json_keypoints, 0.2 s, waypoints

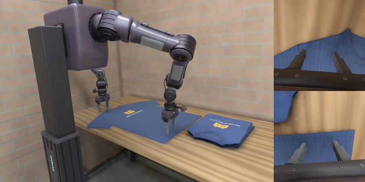R 390 -297 42, -1 0 -100, -100 -1 1, 67. L 388 310 41, 0 0 -100, 100 1 0, 68. Base. Camera -470 -833 522, 72 65 -24, 66 -75 -5
{"right": {"points": [390.3, -297.1, 162.0, 432.9, -296.6, 41.8, 346.4, -297.7, 42.2]}, "left": {"points": [388.8, 309.6, 161.1, 432.3, 310.3, 41.0, 344.3, 309.4, 41.3]}, "base": [0.0, 0.0, 0.000]}

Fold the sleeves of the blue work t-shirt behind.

{"right": {"points": [390.1, -299.9, 146.0, 432.8, -299.5, 25.8, 346.2, -300.5, 26.2]}, "left": {"points": [391.7, 312.1, 147.1, 435.3, 313.2, 27.0, 347.3, 311.8, 27.3]}, "base": [0.5, -0.8, 0.000]}
